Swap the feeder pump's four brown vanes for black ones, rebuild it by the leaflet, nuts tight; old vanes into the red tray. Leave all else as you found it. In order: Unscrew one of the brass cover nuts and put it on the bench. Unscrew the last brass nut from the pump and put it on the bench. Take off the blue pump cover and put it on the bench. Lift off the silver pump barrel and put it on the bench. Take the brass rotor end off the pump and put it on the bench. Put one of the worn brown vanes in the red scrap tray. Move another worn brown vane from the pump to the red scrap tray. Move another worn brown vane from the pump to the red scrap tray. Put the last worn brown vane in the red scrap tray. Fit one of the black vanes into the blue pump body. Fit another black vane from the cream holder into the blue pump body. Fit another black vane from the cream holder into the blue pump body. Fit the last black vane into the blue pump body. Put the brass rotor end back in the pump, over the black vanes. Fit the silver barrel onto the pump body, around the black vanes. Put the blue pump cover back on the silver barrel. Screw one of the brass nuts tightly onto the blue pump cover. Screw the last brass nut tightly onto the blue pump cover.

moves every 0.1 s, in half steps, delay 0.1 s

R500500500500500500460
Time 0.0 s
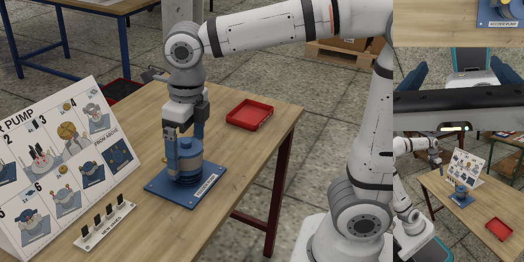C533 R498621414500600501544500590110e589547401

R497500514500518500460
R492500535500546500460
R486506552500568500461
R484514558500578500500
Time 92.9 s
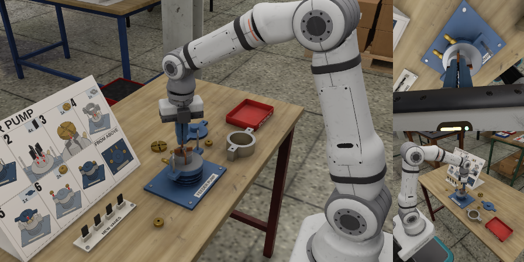C533 R494649470500600500597500525003e562553420

R518418529500484500500
R538430554500482500500
R557464579500480500500
R566500594500480500500
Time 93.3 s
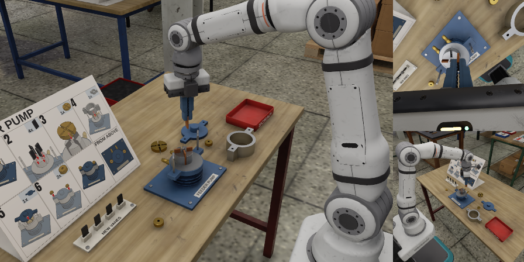C533 R501636479500600500593500536003e568552420

R571522601500480500500
R572528602500480498500
R572528602502478499500
R571528601502478500500
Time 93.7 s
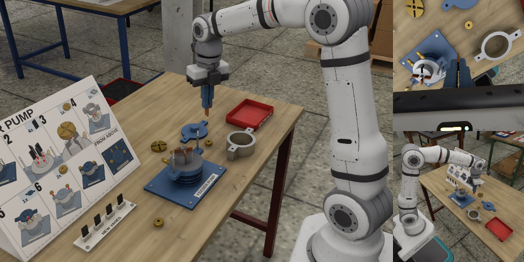C533 R516640500500600500587500550003e568554429

R572528602502480500500
R573528600502480499500
R572526602502480499500
R571528601500480500500
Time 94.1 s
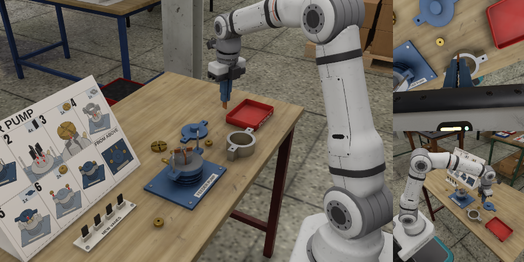C533 R530646520500600500578500562003e569558441

R571528601500480500500
R571528601502480500500
R571528599502480499500
R571530599502480499500
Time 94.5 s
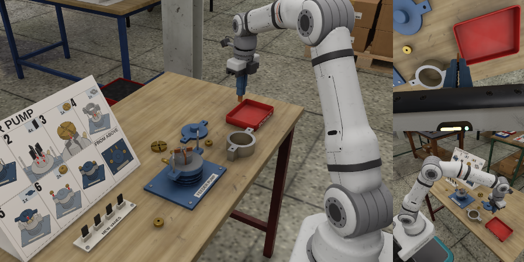C533 R545651541500600500569500573003e572566456

R568536596502480500500
R562544587502480500500
R545550562502484500500
R524550537502488499500
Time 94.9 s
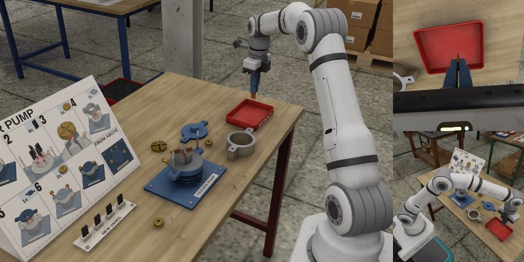C533 R558660558500600500558500581003e576577470

R509532514
hold
R500500500500500500500
hold
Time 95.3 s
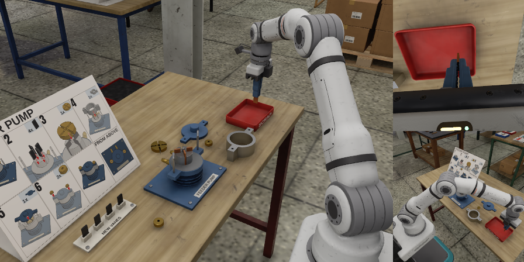C533 R559664560500600501556499583003e576579472

R498504500
R497518495
R496536489
R496546491
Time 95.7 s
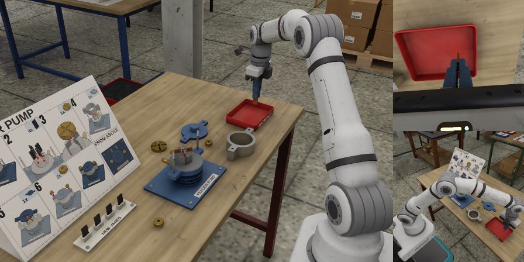C533 R559668559500600500556499583003e575579473

R499542496
R500530500
R500516500
R500506500
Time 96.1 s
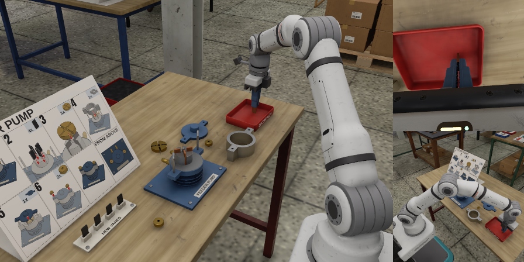C533 R559674559500600500556499583003e575581474

R500502500500498500510
hold
hold
hold
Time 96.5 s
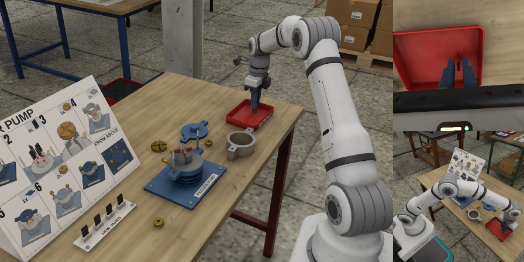C533 R559675559500600500555499583013e575581474

hold
hold
hold
hold
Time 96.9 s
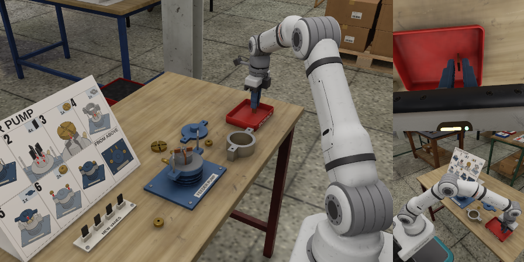C533 R559674559500600500555499583013e575581474

hold
hold
hold
R499470498500504500500
R494442490500506500503
